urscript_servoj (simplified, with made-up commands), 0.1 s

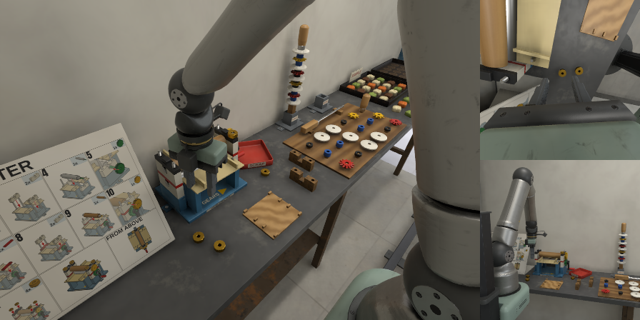R joints 16 23 25 118 -15 42 90, 476 36 152, 0 -1 -100, -95 -32 0, 44. Torso joints 513. Base. Camera 111 284 569, 55 -56 -62, -70 -72 2
servoj([0.2847, 0.4048, 0.4384, 2.0592, -0.2642, 0.7286, 1.5648])
rq_move(154)
set_torso([0.513])
set_base([0.000, 0.000, 0.0000])

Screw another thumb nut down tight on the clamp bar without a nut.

servoj([0.2282, 0.4787, 0.4398, 2.1090, -0.3420, 0.6256, 1.5096])
